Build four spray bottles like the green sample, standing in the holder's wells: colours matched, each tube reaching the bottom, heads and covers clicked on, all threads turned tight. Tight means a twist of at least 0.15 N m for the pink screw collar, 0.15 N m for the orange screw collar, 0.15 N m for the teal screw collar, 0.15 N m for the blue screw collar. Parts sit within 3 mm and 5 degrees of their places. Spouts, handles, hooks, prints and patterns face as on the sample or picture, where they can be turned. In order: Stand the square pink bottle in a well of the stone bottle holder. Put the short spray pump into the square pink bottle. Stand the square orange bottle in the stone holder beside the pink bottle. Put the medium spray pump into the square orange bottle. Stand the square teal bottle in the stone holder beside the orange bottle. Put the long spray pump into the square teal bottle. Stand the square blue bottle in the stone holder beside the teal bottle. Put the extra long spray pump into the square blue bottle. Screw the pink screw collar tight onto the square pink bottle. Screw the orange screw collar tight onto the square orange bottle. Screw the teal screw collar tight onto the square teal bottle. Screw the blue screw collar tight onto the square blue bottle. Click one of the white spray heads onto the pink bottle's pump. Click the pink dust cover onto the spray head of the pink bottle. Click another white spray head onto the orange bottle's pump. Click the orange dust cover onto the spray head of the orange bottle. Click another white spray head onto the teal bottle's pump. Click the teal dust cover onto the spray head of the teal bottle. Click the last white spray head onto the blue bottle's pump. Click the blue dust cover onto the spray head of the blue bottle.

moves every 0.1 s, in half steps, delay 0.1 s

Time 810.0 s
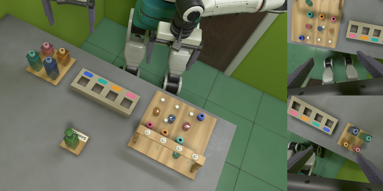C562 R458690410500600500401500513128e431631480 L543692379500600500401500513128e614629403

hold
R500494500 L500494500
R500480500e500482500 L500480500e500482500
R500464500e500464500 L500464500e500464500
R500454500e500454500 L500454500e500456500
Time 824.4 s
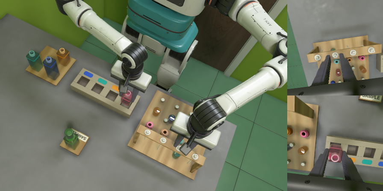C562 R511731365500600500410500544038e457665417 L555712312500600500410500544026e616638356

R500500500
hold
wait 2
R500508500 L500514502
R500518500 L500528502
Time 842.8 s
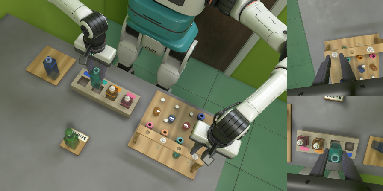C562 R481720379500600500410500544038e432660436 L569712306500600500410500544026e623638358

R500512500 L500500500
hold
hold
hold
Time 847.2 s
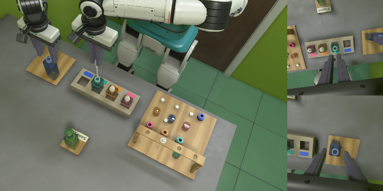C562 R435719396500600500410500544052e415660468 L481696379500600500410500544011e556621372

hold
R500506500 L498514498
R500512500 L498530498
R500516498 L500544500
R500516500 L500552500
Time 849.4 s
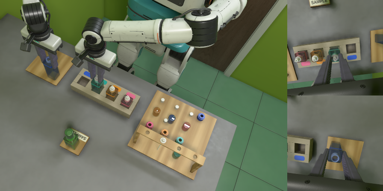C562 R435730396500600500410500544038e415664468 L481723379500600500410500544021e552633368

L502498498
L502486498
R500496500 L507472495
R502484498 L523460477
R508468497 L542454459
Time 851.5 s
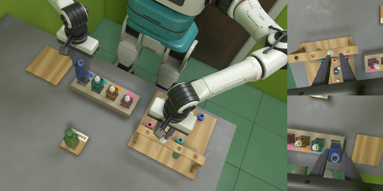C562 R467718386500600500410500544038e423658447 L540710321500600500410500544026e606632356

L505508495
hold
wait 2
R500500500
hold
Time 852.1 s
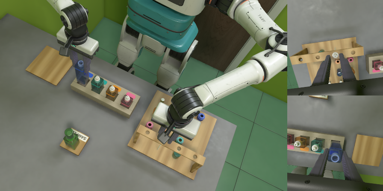C562 R467718386500600500410500544038e423658447 L542712319500600500410500544026e607633355

hold
R500508502 L500516500
R500518502 L498530502
R500522502 L500532500
R500520500 L500524500500500500482
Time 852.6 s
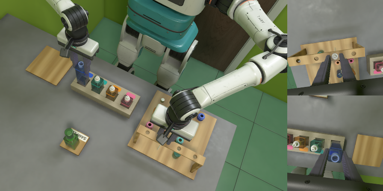C562 R467721387500600500410500544038e423660447 L542717319500600500410500544026e606635355

R498524500 L500514500
R500530500 L500504500
R500528500
R500518500
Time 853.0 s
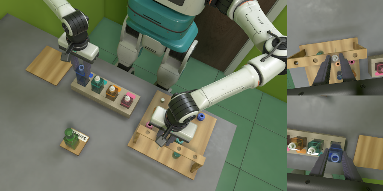C562 R467726386500600500410500544038e423662448 L542719319500600500410500544019e606636354

R500510500
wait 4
R500500500500500500510
R500500500500500500509
hold
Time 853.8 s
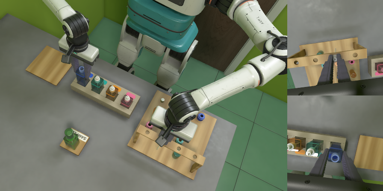C562 R467728387500600500410500544038e423663448 L542719319500600500410500544011e606636355

hold
hold
hold
R500492500 L500492500
R500478500 L500480500
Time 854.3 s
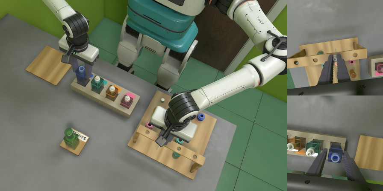C562 R467728387500600500410500544047e423663448 L542719319500600500410500544011e606636355

R491456507 L500456500
R474438517 L500430500e503472510
R451440532 L500410500e500462514
R429460547 L500400500e496460516
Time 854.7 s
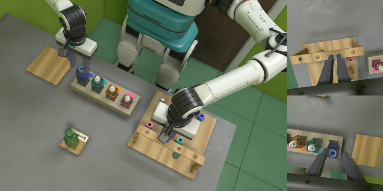C562 R464719388500600500410500544047e422659450 L542709319500600500410500544011e607632356

R413476557 L495400503e490462515
R409484560 L486406512e484464514
R409486560 L470428528e476468513
R411486558 L447460545e466476510
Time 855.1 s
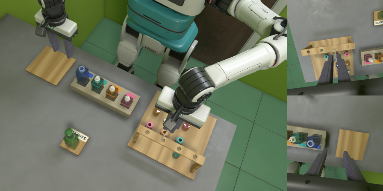C562 R446713400500600500410500544047e415657467 L541688320500600500410500544011e605624359

R418488553 L431484559e459482506
R432492543 L422496566e455484506
R451494532 L422502568e451484507
R469496522 L422506570e446488509
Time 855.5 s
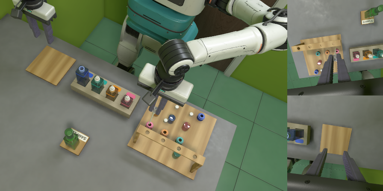C562 R429710412501600500410501544047e412656484 L527682332501600500410501544011e596619361

R482498512 L422504570e444490511
L422502568e440490514
L422502568e437492518
L420502568e435494521
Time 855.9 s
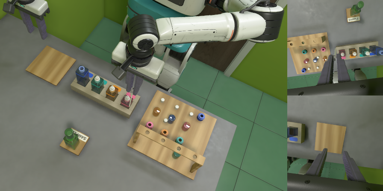C562 R424709415500600500410500544047e412656487 L510683348501600500410501544011e583616364

L422504568e432496525
L422504568e432500527
L422502570e429502533
L422502568e428504539
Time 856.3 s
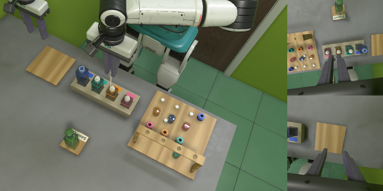C562 R424709415500600500410500544047e412656487 L492683363501600500410501544011e567615369

L422502566
L424502566
L434506558
L447510547
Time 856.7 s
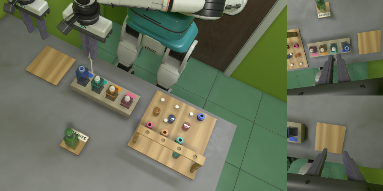C562 R424709415500600500410500544047e412656487 L475684379501600500410501544011e550617379

L463512533
L479514517
L491512505
hold
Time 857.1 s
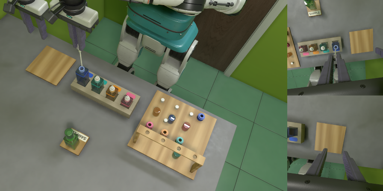C562 R424709415500600500410500544047e412656487 L467687387500600500410500544011e541621385

L500502500
hold
hold
hold
L500512500
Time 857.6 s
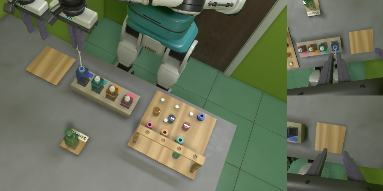C562 R424709415500600500410500544047e412656487 L467687386500600500410500544011e542621385

L498530500
L500550500
L500564500e499516490
L500572500
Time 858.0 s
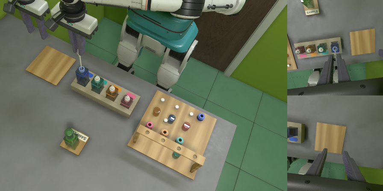C562 R424709415500600500410500544047e412656487 L466695387500600500410500544011e541623383

L500572502
L500572500
L500568500
L500552500
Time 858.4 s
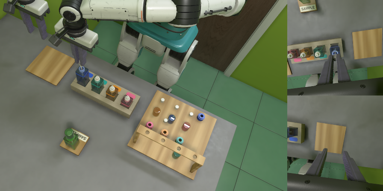C562 R424709415500600500410500544047e412656487 L466713387500600500410500544011e540631380

L500534500
L500520500
L500512500500500502510
hold
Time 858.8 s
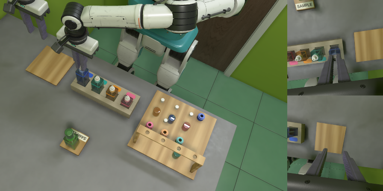C562 R424709415500600500410500544047e412656487 L466718387500600500410500544011e539633380

hold
hold
hold
hold
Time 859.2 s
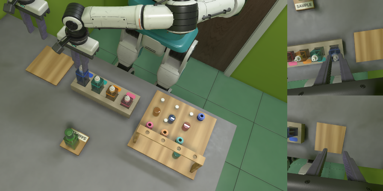C562 R424709415500600500410500544047e412656487 L466719387499600500410499544021e539633379

L500498500
L500488500
L505474497
L520462489500494500500
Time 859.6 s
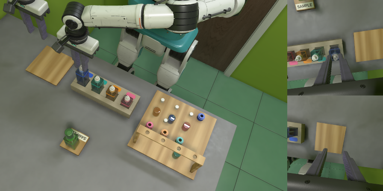C562 R424709415500600500410500544047e412656487 L467716386499600500410500544021e540632379

L537460477500486500500e537462483
L560476462500464498500e552460473
L575500452502440498500e565464467
L582516449502428500500
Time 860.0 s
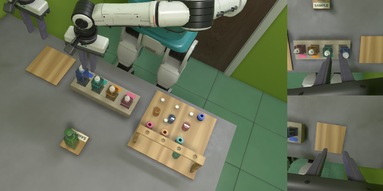C562 R424709415500600500410500544047e412656487 L479711379500600500402500518021e551623373

L584522449500422500500
L584524449500420498500
L584526449500420498521
L584528449500420498500
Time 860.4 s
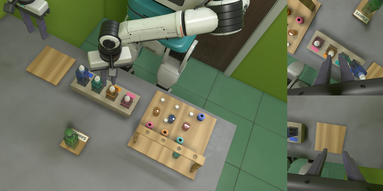C562 R424709415500600500410500544047e412656487 L495716368499600500406499466021e563619368

L582528449500422500500e571508469
L581530451500422500500e583534455
L581534451500420498500e585548455
L577544452500420498500e576552464
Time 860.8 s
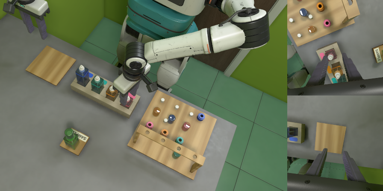C562 R424709414500600500410500544047e412656487 L515723356499600500448500414042e584624359

L571554455500420498500e569554471
L564558460500420500500e560554478
L557560463500420500500e553554483
L544556472500422498500e544558486
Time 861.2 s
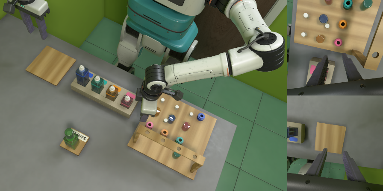C562 R424709415500600500410500544047e412656487 L530736347499600501507501400042e598636354

L531546480500426498500e525542491
L518534488498440500500e508518497
L509522495498460500500e502508498
L504510499500480500500
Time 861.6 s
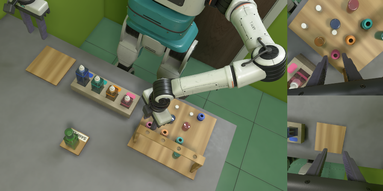C562 R424709415500600500410500544047e412656487 L534744344500600500550500413042e601642352

hold
hold
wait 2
L498514500
L498530500
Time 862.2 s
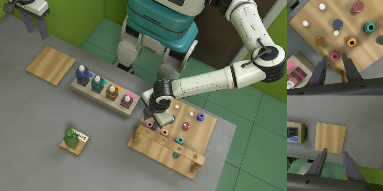C562 R424709415500600500410500544047e412656487 L534744344499600500552500415042e601643352

L500532500
L502524500500500500480
L500512500
hold
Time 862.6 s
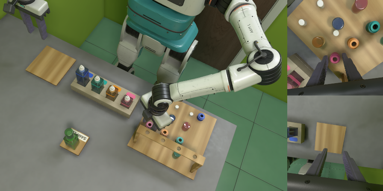C562 R424709415500600500410500544047e412656487 L535750343500600500552501415042e600646352

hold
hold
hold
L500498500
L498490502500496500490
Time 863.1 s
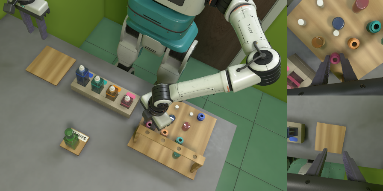C562 R424709415500600500410500544047e412656487 L534750344500600500552501415029e600646352

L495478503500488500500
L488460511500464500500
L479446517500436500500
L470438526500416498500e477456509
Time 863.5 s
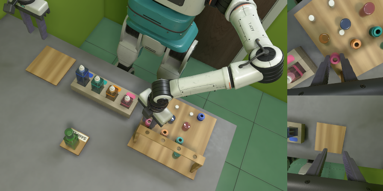C562 R424709415500600500410500544047e412656487 L533744345499600500568501427029e600643352

L461436531500404498500e466450512
L459436535500398498500e466452513
L457438536502398500500e466454515
L452444540502398500500
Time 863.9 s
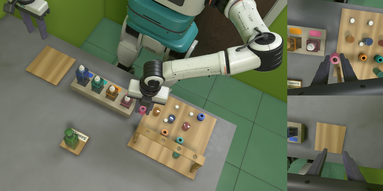C562 R424709415500600500410500544047e412656487 L524730352500600500600500491029e594633354

L448454543500398500500
L448466543500398500500
L450480542500400500500
L459498533502418500500
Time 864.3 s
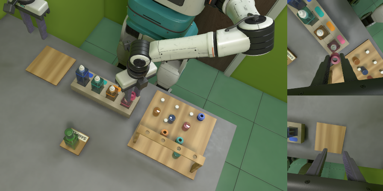C562 R424709415500600500410500544047e412656487 L513720362500600500578500563029e584624359

L468512524500440500500
L482518514500466500500
L493516507
L498510502
